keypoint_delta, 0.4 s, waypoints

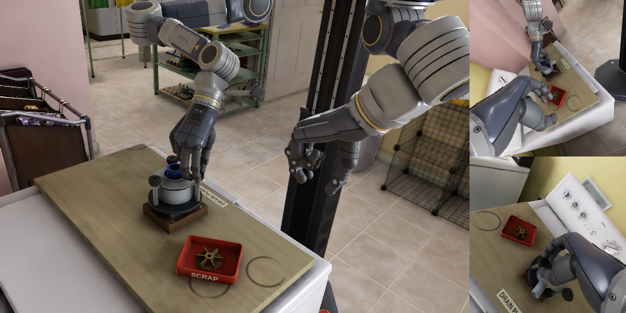R -47 422 666, 0 100 0, -40 0 -92, 18, tips 15 30 124, 24 63 125, 6 63 125, -10 42 56, -22 42 51. L 145 294 463, -1 100 0, 71 0 -71, 29, tips 15 -24 124, 24 -69 125, 6 -69 125, -10 -40 66, -21 -40 59. Base. Camera 567, 4 49 87, 100 -7 0

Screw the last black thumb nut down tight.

R501500498504499478494500524t501509498i499495499m500495498r500499500l501499501 L501500499497501504503501497t500500500i501499500m500500500l500500500 B500500500
